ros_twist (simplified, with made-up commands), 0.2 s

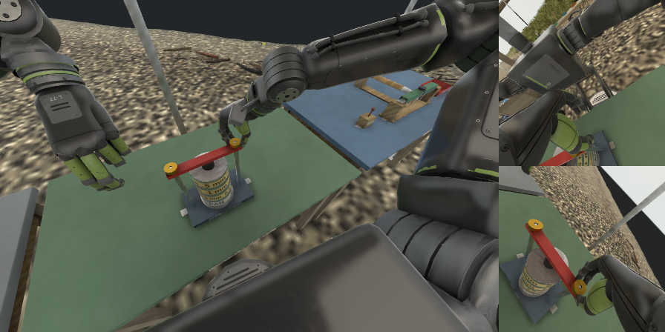R 415 -121 972, 0 0 -100, 85 52 1, 22, tips 9 29 123, 25 66 125, 5 66 125, -10 42 56, -22 42 51. L 360 140 1043, 1 0 -100, 99 17 1, 48, tips 15 -15 124, 24 -78 125, 6 -78 125, -10 -40 66, -22 -39 59. Base. Head -22 52. Camera 92 -30 1292, 57 -23 -79, -38 -93 0

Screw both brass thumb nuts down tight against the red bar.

right_twist: {linear: {x: -0.001, y: 0.002, z: 0.001}, angular: {x: 0.00, y: 0.00, z: 0.00}}
right_gripper: {position: 0.008}
right_thumb: {thumb_x: 0.006, thumb_y: 0.002, thumb_z: 0.001}
right_index: {index_x: 0.000, index_y: 0.000, index_z: 0.000}
right_middle: {middle_x: 0.000, middle_y: 0.000, middle_z: 0.000}
right_ring: {ring_x: 0.000, ring_y: 0.000, ring_z: 0.000}
right_little: {little_x: 0.000, little_y: 0.000, little_z: 0.000}
left_twist: {linear: {x: -0.001, y: 0.002, z: 0.000}, angular: {x: 0.00, y: 0.00, z: 0.00}}
left_gripper: {position: 0.048}
left_thumb: {thumb_x: 0.000, thumb_y: 0.000, thumb_z: 0.000}
left_index: {index_x: 0.000, index_y: 0.000, index_z: 0.000}
left_middle: {middle_x: 0.000, middle_y: 0.000, middle_z: 0.000}
left_ring: {ring_x: 0.000, ring_y: 0.000, ring_z: 0.000}
left_little: {little_x: 0.000, little_y: 0.000, little_z: 0.000}
cmd_vel: {linear: {x: 0.000, y: 0.000}, angular: {z: 0.00}}
head: {pan: 0.00, tilt: 0.00}
